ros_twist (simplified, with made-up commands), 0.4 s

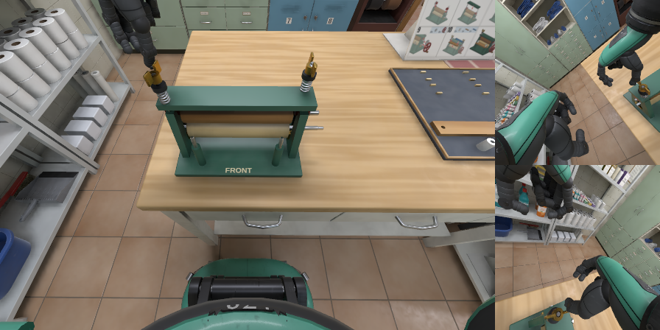R 485 172 219, -7 10 -99, 70 72 2, 43, tips 18 19 124, 24 77 125, 7 77 125, -9 40 66, -21 39 59. L 420 309 279, 1 0 -100, -100 0 -1, 18, tips 17 -24 107, 17 -70 107, 6 -43 74, -10 -40 66, -21 -39 60. Base. Head 0 46. Camera 179 1 380, 50 0 -86, 0 -100 0

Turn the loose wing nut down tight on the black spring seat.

right_twist: {linear: {x: -0.056, y: -0.044, z: 0.000}, angular: {x: -0.03, y: -0.01, z: 0.27}}
right_gripper: {position: 0.045}
right_thumb: {thumb_x: -0.003, thumb_y: -0.004, thumb_z: 0.000}
right_index: {index_x: 0.000, index_y: 0.000, index_z: 0.000}
right_middle: {middle_x: 0.000, middle_y: 0.000, middle_z: 0.000}
right_ring: {ring_x: 0.000, ring_y: 0.000, ring_z: 0.000}
right_little: {little_x: 0.000, little_y: 0.000, little_z: 0.000}
left_twist: {linear: {x: 0.000, y: 0.000, z: 0.000}, angular: {x: 0.00, y: 0.00, z: 0.00}}
left_gripper: {position: 0.018}
left_thumb: {thumb_x: 0.000, thumb_y: 0.000, thumb_z: 0.000}
left_index: {index_x: 0.000, index_y: 0.000, index_z: 0.000}
left_middle: {middle_x: 0.000, middle_y: 0.000, middle_z: 0.000}
left_ring: {ring_x: 0.000, ring_y: 0.000, ring_z: 0.000}
left_little: {little_x: 0.000, little_y: 0.000, little_z: 0.000}
cmd_vel: {linear: {x: 0.000, y: 0.000}, angular: {z: 0.000}}
head: {pan: 0.00, tilt: 0.00}
